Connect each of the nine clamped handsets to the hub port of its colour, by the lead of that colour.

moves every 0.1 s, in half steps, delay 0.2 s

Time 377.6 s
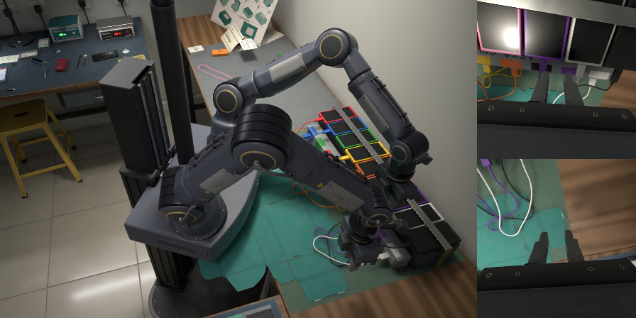C545 R567716373500600500509500400026e509606370 L604718422501600501535500406023e563625476

L485494553
L492498526
hold
hold
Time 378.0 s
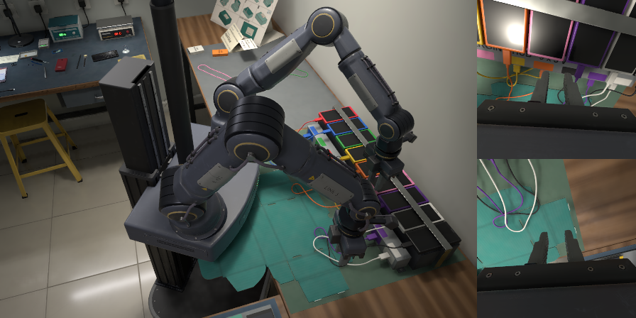C545 R564716376500600500505500400026e506603372 L600716438500600500540500408023e559616489

hold
B500502502
B499508507
B497515514
R499498505 B496524522
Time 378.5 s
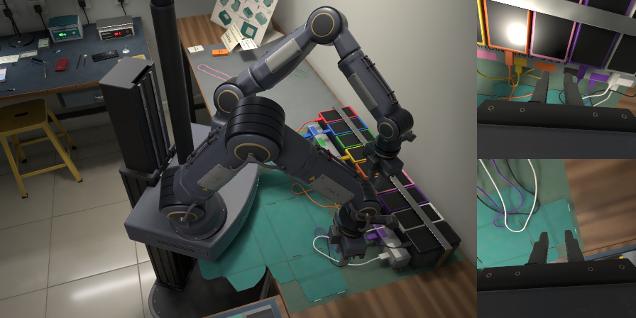C545 R564716376500600500506500400026e507603372 L600716438500600500540500408023e558616490

B495531529
B493539536
B491544541
B490550546
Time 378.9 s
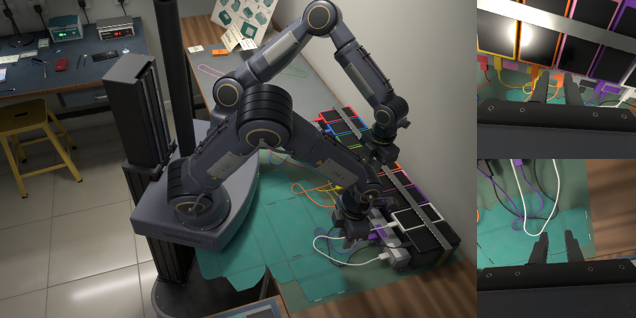C545 R569716391500600500511500401026e512603383 L602716455500600500545500411023e557616505

B490555551
B488560557
B487564561
B486567563
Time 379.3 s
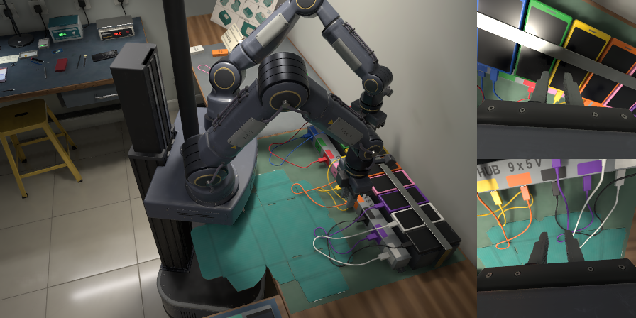C545 R578716426500600500525500403026e522603411 L601716494500600500557500418023e551616537

B485570565
B485572567
B484573569
B485572568
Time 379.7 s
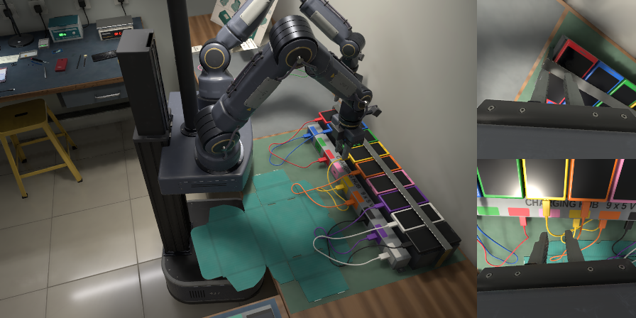C545 R582716476500600500542500409026e530603450 L593716547500600500571500429023e535616580

B485570566
B485569565
B486565561
B487562559
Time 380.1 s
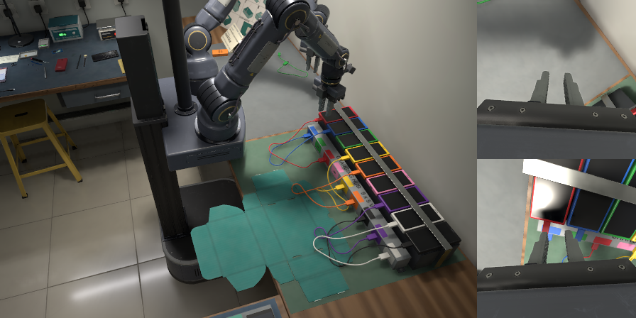C545 R576716530500600500559500420026e530603495 L572716602500600500584500445023e509616622

B488559555
B490553550
B491547544
B492542539
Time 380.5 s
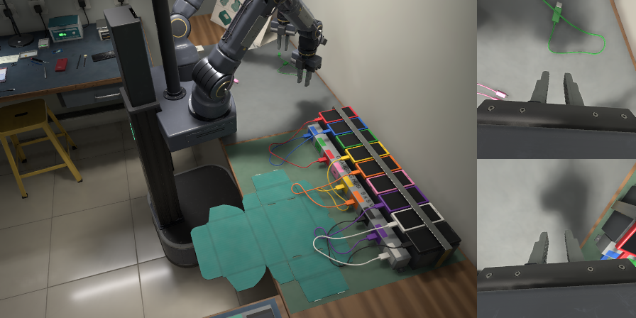C545 R561716575500600500573500431026e523603532 L546716645500600500592500461023e480616654

B494535533
B496528526
B497520519
B498512512
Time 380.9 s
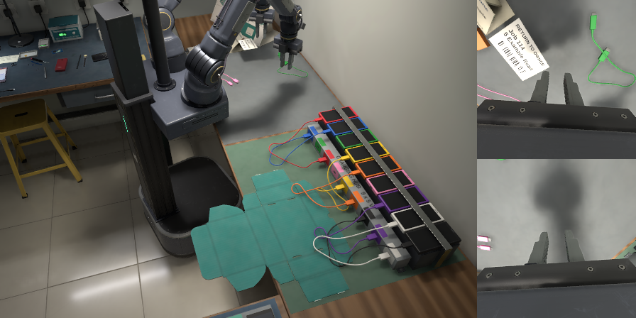C545 R548716604500600500580500440026e515603557 L524716671500600500596500472023e457616673

hold
hold
hold
hold
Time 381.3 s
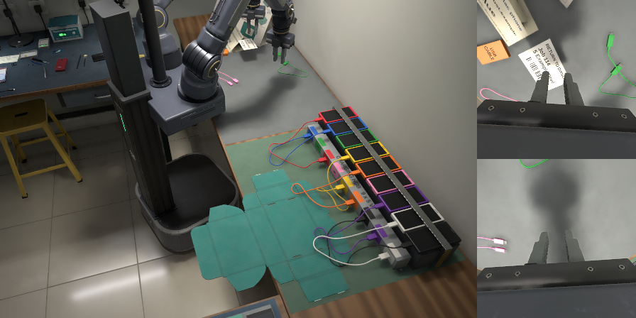C545 R543716613500600500582500443026e512603564 L516716679500600500597500475023e450616678

hold
R515500517 L518502503
R538502536 L543508509
R561504559500502500500 L572520515
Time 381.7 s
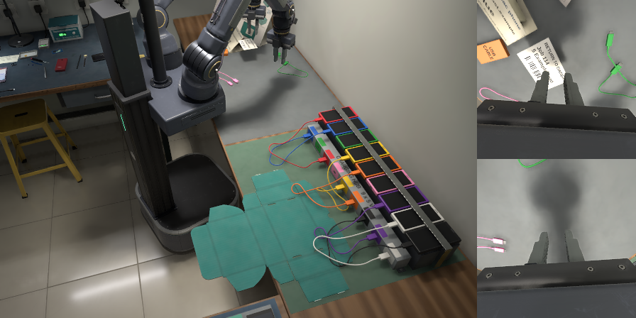C545 R543716613500600500582500443026e512604565 L517716679500600500597500475023e451617678

R575504574 L590526521
R580506578 L598534523500502500500
R574508572 L596538524
R557506556 L587548520
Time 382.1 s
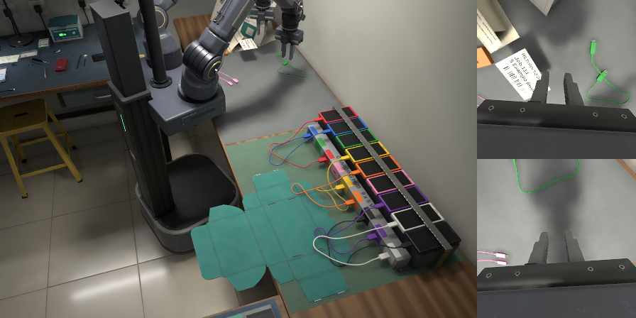C545 R555717624500600500582500443026e518611573 L530720682500600500597500475023e461625678

R536504537 L570552516
R518500517 L543546509
R503498505 L518536506
L504520502
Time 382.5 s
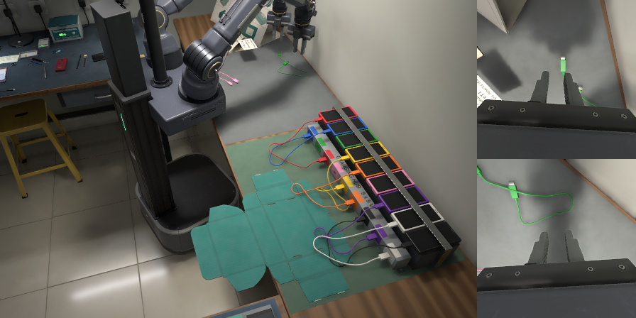C545 R568718636500600500582500443026e524621582 L549730686499600500597501474023e476645674

hold
hold
hold
L494514487499494498500
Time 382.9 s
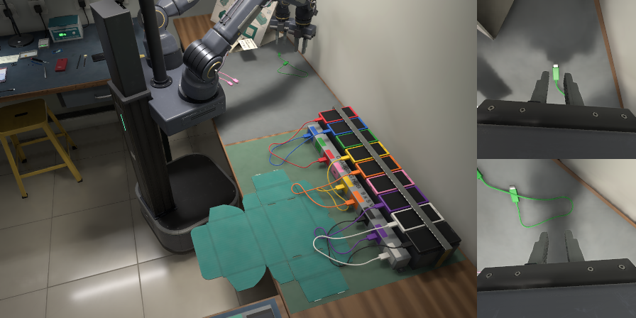C545 R568718637500600500582500443026e524622583 L552735687500600500597500474023e479650673

L491532477499486498500
L489546478500484500500
L493552485500486500500
L496546493
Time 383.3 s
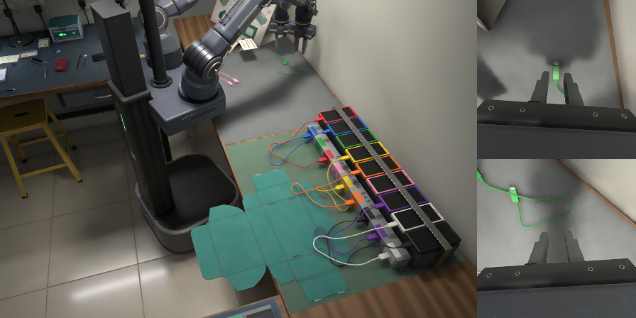C545 R568718637500600500582500443026e524622583 L551741684500600500598500482023e479651673

L498534497e505530504
L499516498
hold
hold
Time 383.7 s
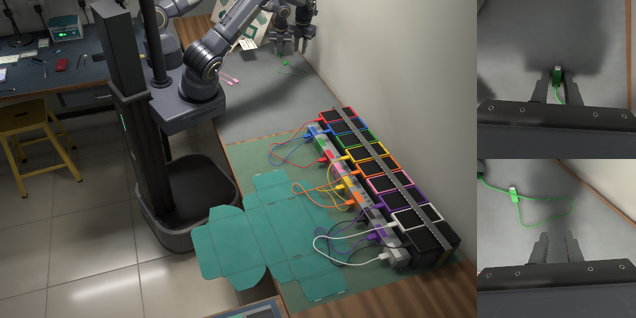C545 R568718637500600500582500443026e524622583 L551748683500600499599500485023e480655673

L497500499500500500477
hold
hold
hold
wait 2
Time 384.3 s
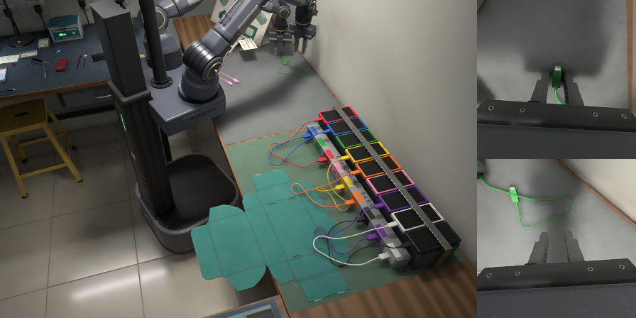C545 R568718637500600500582500443026e524622583 L550748683500600500599500485016e480655673

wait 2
L496474498
L491446494502496499500
L480414482502484499500
L463402469500470500500
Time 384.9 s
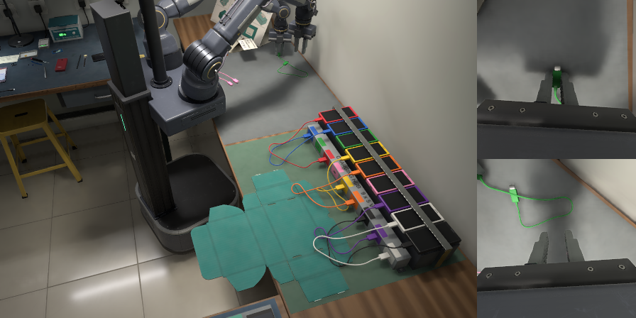C545 R568719637500600500582500443026e524622583 L550745683500600500599500486012e479651673

L439412453498460501500
R497500502 L420434436498456501500
R489504516 L409460426501456502500e446410481
R478510537 L406478421501454502500
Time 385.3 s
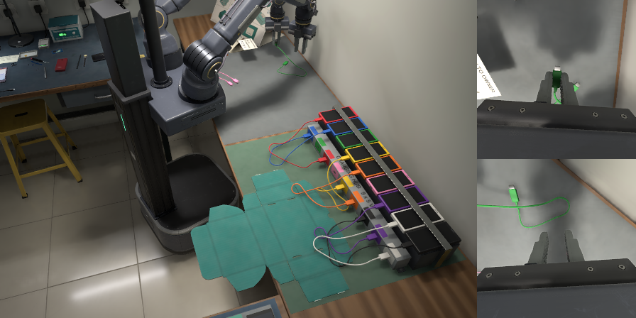C545 R568718637500600500582500443026e524622583 L543729677501600500600499505012e472635672

R463522559 L402498419498454501500
R456530574500502500500 L401512422498456501500
R454536579 L414532431498460501500
R457538572 L430548442500466500500
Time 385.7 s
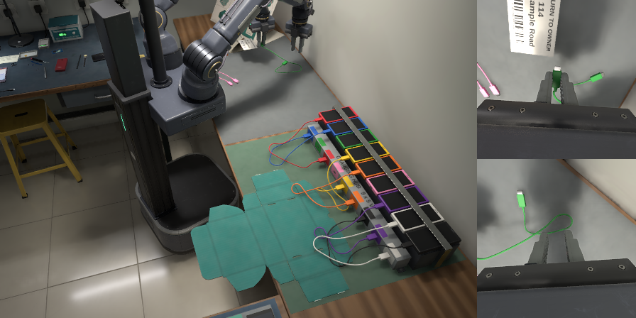C545 R564721644500600500582500443026e523625588 L524724661501600500593499537012e461617666

R468534552 L456552466501478502500
R479524531 L479544485
R490510515 L494526494
R496502505
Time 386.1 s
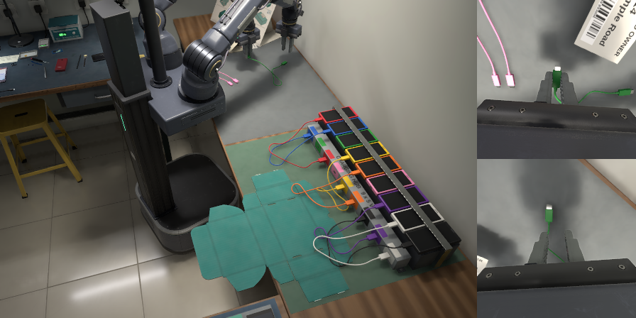C545 R555729659500600500581500442026e520634600 L509734649500600501581500558012e463613658

hold
hold
R500522500500508500500
R500548504500516500500
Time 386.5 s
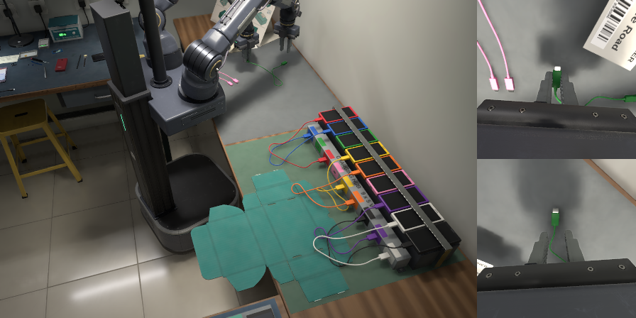C545 R555730661500600500581500442026e520634601 L508736649500600501581500558012e463614658

R499568505500520500500
R498568504502518499500
R497556499
R499540498
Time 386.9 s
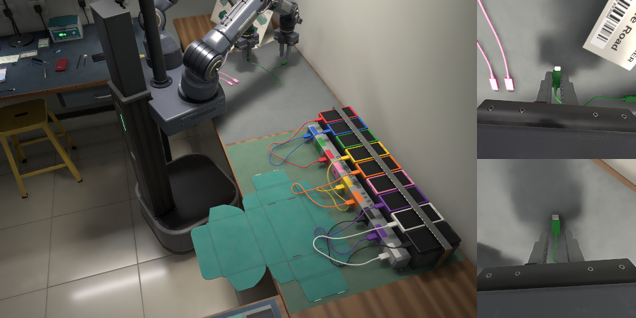C545 R555741662500600500575500433026e520640604 L509736649500600501581500558012e463614658

R499520498500500500500
R499506498
hold
R499498498500500500474
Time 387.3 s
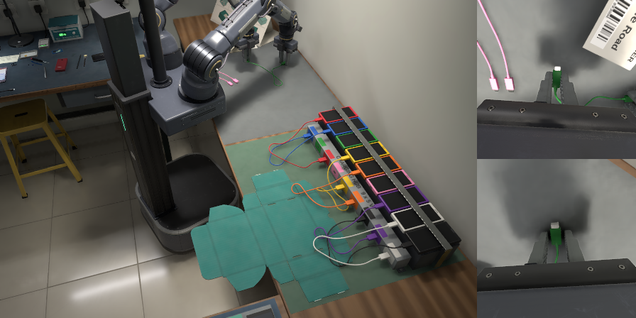C545 R555748662500600500573500431026e521645606 L509736649500600501581500558012e463614658

R499498498
hold
hold
hold
hold
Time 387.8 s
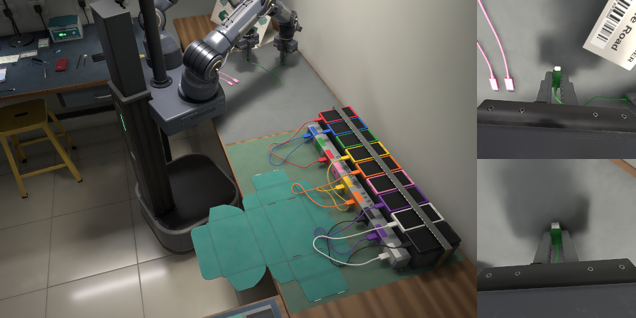C545 R555748662500600500573500431015e521645606 L509736649500600501581500558012e463614658

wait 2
R496474493
R492450484
R484428458500504500500
R476420433500506500500
R469414418500508500500
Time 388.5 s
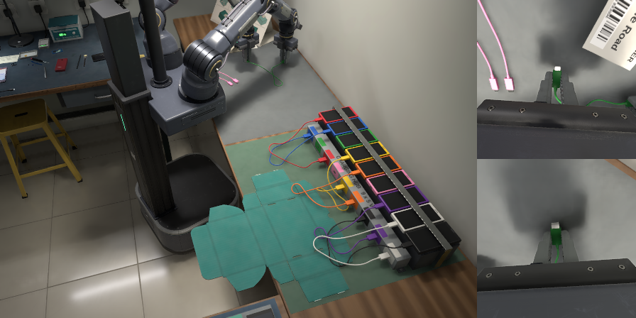C545 R554744661500600500573500431015e521641604 L509736649500600501581500558012e463614658

R469414414500510500500 L499500498
R469418414498512501500
R469418414498510501500 L502498499499502498500
R469420414498510501500 L512490500499512498500
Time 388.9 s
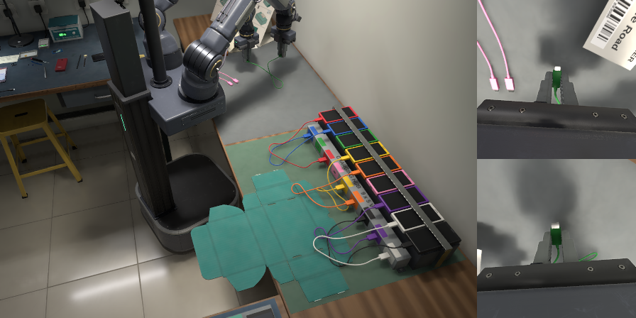C545 R549726645501600501569500427015e516620591 L508736649500600501581500558012e463614658

R467418410498510501500 L525478499500524500500e499508517
R466426409498510501500 L538464498500542500500
R466430406498510501500 L547454497500558500500
R466442406498510501500 L550444498500566500500
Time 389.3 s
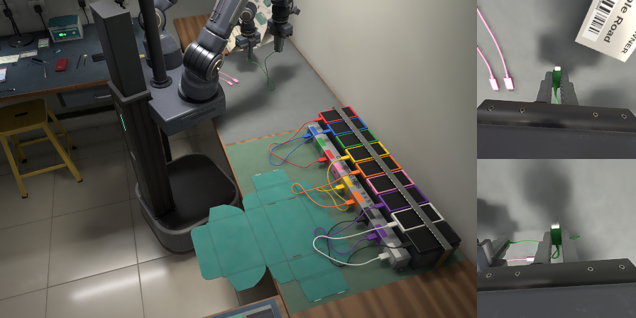C545 R542710627500600501563500422015e508604573 L511734649500600500586500551012e463615660

R466454409498508501500 L550440498500568500500
R472472426 L547438497500568500500
R481486449 L546440498500568500500
R491496473 L548438499500570500500
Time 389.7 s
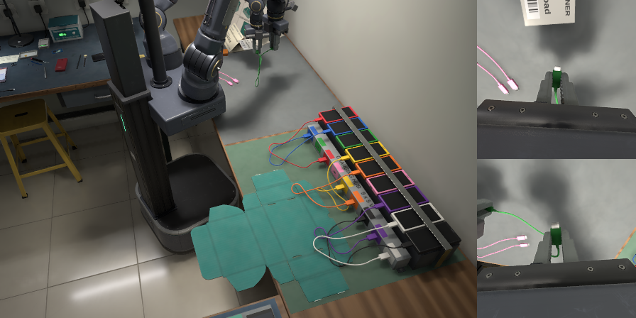C545 R534697605500600501557500418015e497594549 L523722648500600500600500502012e462616664

L547438497500570500500e510518513
L547438497500570500500
L547440500500568500500
R497498499 L547448497499562498500
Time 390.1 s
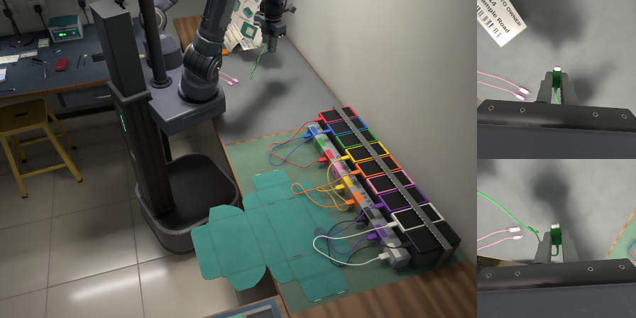C545 R533696600500600500557500418015e496594546 L532710648500600500591500458012e463618666

L549452496499556498500
L545466496500536500500
L538478498500518500500
L521490499
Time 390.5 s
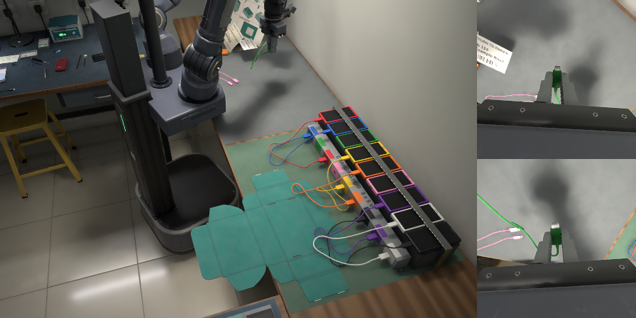C545 R533696600500600500557500418015e496594546 L543699648500600499563500423012e468623665

hold
hold
hold
hold
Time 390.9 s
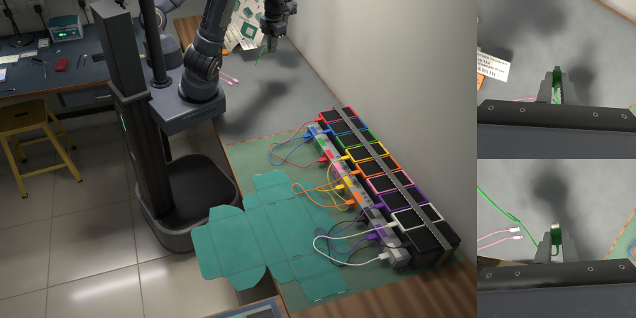C545 R533696600500600500557500418015e496594546 L548696647500600499557500418012e472626662

B500498498
B499489493
B496477485
R501498495502500499500 B494464477
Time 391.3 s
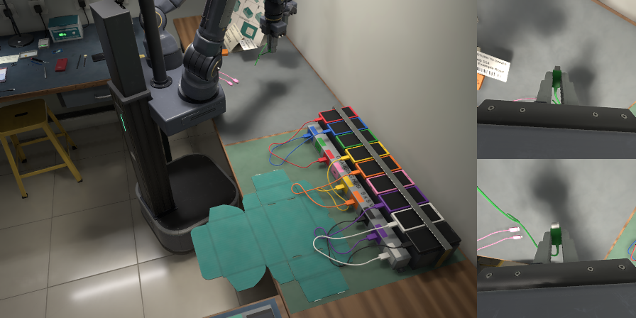C545 R533696600500600500557500418015e496594546 L548696647500600499557499418012e472626662

B492454469
B491445463
R498500497 B490439459
B489435456
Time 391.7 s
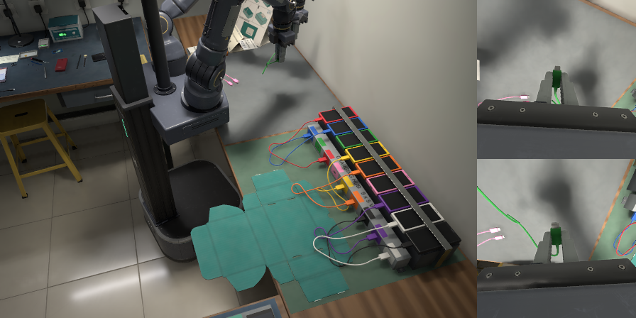C545 R541696577500600500551500414015e499594529 L560696623500600499550499414012e483625647

B488435456
B489438458
B490443461
B492449465
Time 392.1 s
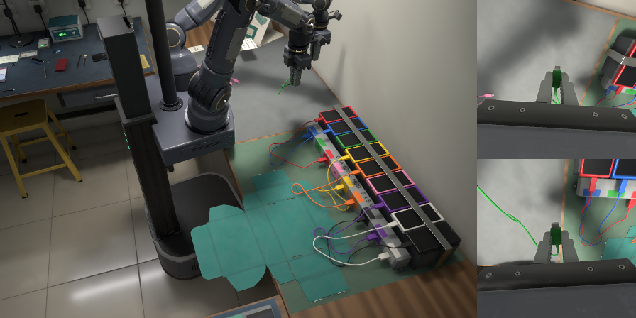C545 R551696537500600501539500408015e503594495 L575696580500600500539500408012e502625614

B493459472
B495470480
B497482488
L498498504
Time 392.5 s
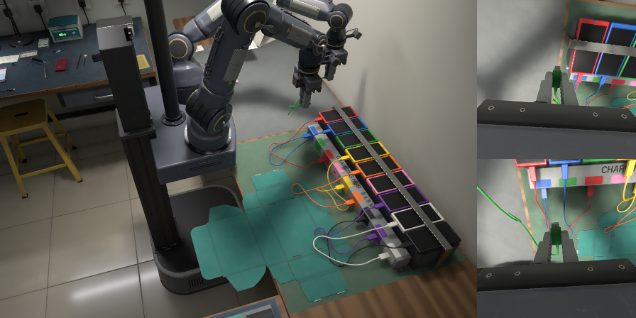C545 R555696507500600500531500405015e503594468 L583696548500600500530500405012e514625587

hold
hold
hold
hold
